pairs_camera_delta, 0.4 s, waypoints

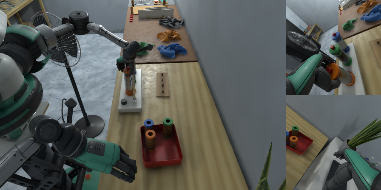R -87 200 538, 4 75 66, 100 -3 -3, 96, tips 15 -12 123, 21 106 124, 4 106 125, -13 107 122, -28 104 102. L -76 -128 1088, 3 74 67, 45 59 -67, 49, tips 16 -17 124, 22 -81 125, 3 -81 125, -12 -76 122, -28 -79 109. Base. Camera 806, -4 -75 -66

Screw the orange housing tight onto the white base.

R: position x=-1 y=+0 z=+0 rotation rx=+0.0 ry=+0.0 rz=+0.0 thumb thumb_x=+0 thumb_y=+0 thumb_z=+0 | L: position x=-1 y=-1 z=+0 rotation rx=+1.4 ry=+33.9 rz=+30.5 grip=-15 thumb thumb_x=+2 thumb_y=-36 thumb_z=-12 index index_x=-2 index_y=+24 index_z=-5 middle middle_x=+1 middle_y=+16 middle_z=-4 ring ring_x=+0 ring_y=+3 ring_z=+0 little little_x=+0 little_y=+4 little_z=+0 | base forward=+0 left=+0 turn_left=+0.0
